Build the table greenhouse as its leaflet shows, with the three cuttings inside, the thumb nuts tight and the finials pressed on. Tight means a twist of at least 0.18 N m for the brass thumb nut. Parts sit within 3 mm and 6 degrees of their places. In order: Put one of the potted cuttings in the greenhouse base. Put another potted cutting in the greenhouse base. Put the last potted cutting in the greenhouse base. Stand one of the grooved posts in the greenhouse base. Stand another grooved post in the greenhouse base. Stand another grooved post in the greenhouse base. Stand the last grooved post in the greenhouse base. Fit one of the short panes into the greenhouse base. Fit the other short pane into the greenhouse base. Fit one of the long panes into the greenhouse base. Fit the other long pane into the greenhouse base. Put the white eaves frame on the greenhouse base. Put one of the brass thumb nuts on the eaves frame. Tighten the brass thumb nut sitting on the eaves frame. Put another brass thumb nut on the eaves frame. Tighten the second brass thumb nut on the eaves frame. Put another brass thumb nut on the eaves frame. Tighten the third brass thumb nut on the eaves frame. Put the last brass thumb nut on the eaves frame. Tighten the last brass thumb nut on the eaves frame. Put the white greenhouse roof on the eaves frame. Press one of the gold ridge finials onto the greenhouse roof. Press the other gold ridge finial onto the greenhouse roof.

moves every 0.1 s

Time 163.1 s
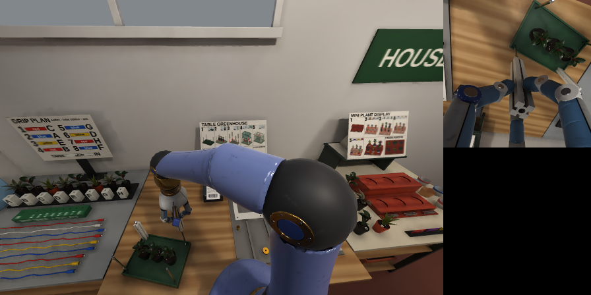C535 R460631323495600502402494517015t500488646i515508646m485508646e524540276

R500501500
R501503500
R501504500
R500504500
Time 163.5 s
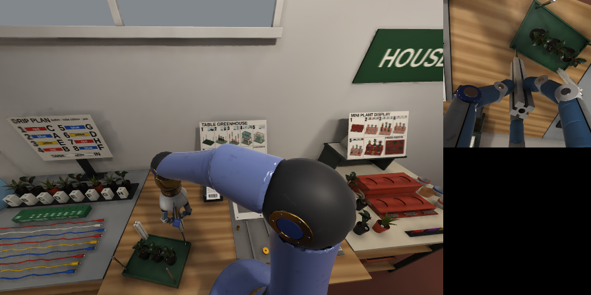C535 R460632323495600502402494517015t500488646i515508646m485508646e524540276

R500504500
R500504500
R500505500
R500505500
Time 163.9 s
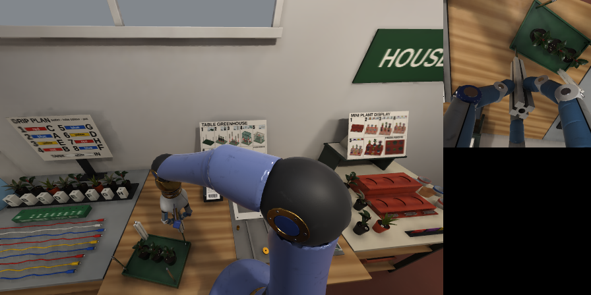C535 R460634323495600502402495517015t500488646i515508646m485508646e523540277

R500505500
R500504500
R500504500
R500504500
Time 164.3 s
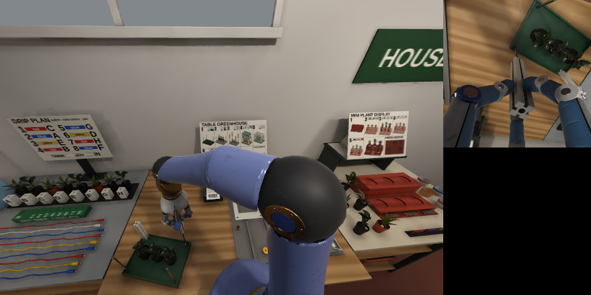C535 R460636323495600502402495517015t500488646i515508646m485508646e523540278

hold
hold
hold
R500513500
